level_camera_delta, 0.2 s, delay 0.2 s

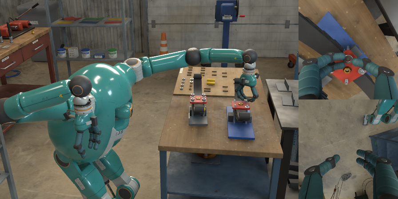R -234 653 1045, 0 100 0, 42 0 91, 40, tips 0 -29 145, 12 28 146, -12 28 146. L 467 771 1650, 1 100 0, 58 0 -81, 14, tips 0 17 129, 12 -15 131, -12 -14 131. Base. Camera 886, -1 41 91, 100 4 0

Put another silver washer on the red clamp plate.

R500500500500500500501t500500500i500500500m500500500 L500508501500500500486t500496499i500504498m500504498 B500500500
